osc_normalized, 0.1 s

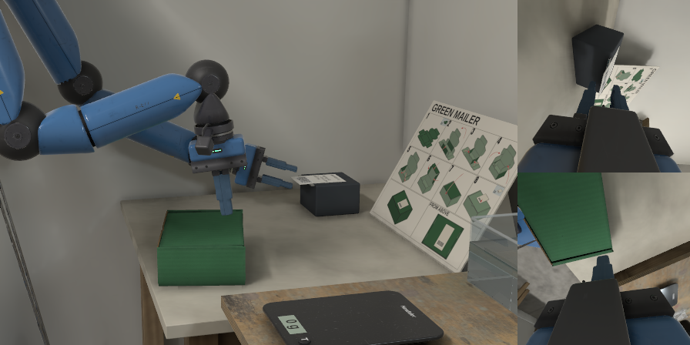R 519 -166 994, 14 -1 -99, 99 -8 14, 0. L 703 283 934, 95 -18 -26, 27 4 96, 30. Base. Camera 418 -1516 1379, 11 97 -23, 99 -12 0

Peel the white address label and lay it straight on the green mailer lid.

[0.000, 0.000, 0.000, 0.000, 0.000, 0.000, 1.00, 0.011, 0.001, 0.000, 0.000, 0.000, 0.000, 0.36, 0.000, 0.000, 0.000]
